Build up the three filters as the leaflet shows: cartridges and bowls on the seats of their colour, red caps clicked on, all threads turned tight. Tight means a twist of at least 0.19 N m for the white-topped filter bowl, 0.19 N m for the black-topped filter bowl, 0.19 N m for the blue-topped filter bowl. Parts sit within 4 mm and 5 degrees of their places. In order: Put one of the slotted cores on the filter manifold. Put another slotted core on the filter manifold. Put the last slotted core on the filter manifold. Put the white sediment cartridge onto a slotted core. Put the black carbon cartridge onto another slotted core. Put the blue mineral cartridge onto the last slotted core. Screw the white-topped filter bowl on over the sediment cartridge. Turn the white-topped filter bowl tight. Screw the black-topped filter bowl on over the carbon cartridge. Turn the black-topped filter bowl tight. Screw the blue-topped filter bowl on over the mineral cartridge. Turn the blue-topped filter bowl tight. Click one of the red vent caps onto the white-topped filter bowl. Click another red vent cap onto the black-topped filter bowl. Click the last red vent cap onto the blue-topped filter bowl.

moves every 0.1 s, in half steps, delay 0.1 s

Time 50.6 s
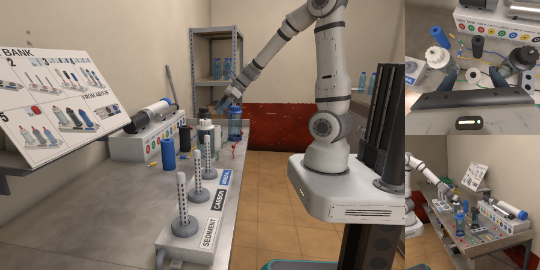C518 R512556512432573491486500599077e600459459

R498516498500500498500
R496536498
R494560500
R492576500
R484582498
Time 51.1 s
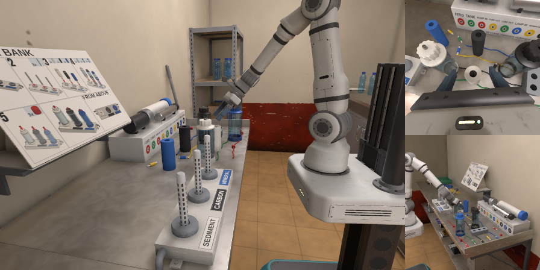C518 R511565511433573491486500599077e597460463

R476578496
R474564494
R478550496
R484534498
R488524498
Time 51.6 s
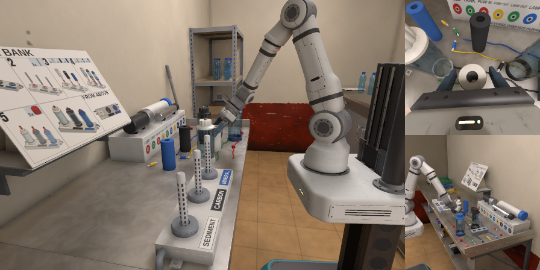C518 R506582510432573491486500599077e584465475

R494514498
hold
hold
R500498500500500500460
R500498500500500500460
R500498500500500500460
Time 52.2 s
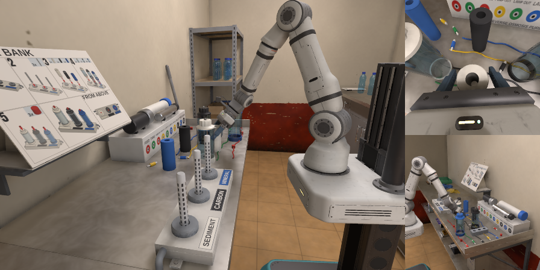C518 R504585510432573491486500599077e581466477

R500500500500500500460
R500500500500500500460
R500500500500500500460
R500500500500500500490
R500500500500500500490
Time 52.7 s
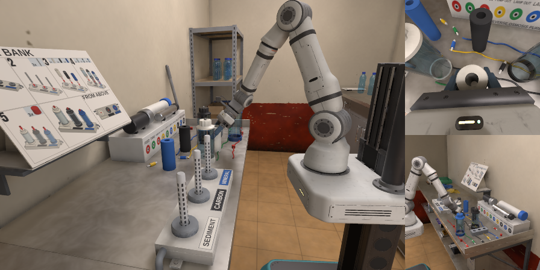C518 R504585510432573491486500599053e581466477

R500500500500500500490
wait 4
R500478500
R500452498
R498422486500492500500
R496402476500486500500
R494394470500482500500
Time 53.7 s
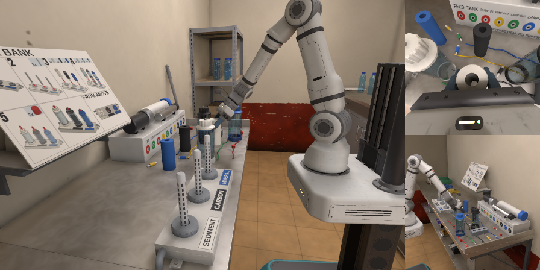C518 R504576509433573489484500599053e587463472

R494392466500482502500
R494392464498482502500
R494392462498480500500
R494396458500480500500
R494400450500480500500
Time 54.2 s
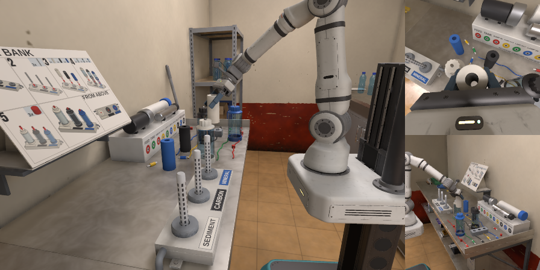C518 R503545499436573477467500594053e600459458

R492406436498478502500
R489414426498476502500
R487428416500476500500
R487440406500476500500
R485454396498478500500
